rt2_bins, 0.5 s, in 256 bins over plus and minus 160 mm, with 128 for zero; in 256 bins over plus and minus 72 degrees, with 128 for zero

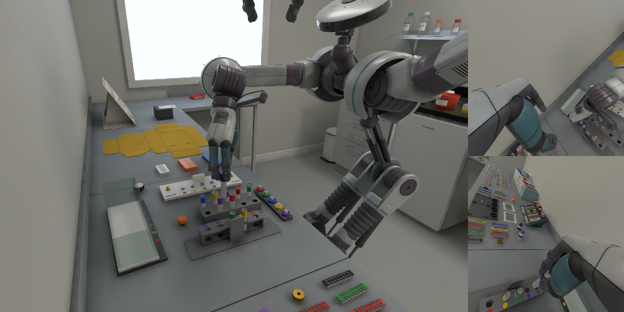R 623 360 205, 1 4 -100, 42 91 5, 5, tips 21 44 153, 33 68 155, 9 69 154. L 534 427 583, 0 0 -100, -100 0 0, 36, tips 21 -19 153, 22 -97 154, 8 -54 93. Base. Camera 704 1020 544, -15 -90 -40, -99 16 1

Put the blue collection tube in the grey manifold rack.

0 134 134 71 128 128 128 255 128 128 128 128 128 128 128 128 128 128 128 128 128 128 128 177 128 128 128 128 128 128 128 128 128 128 128 128
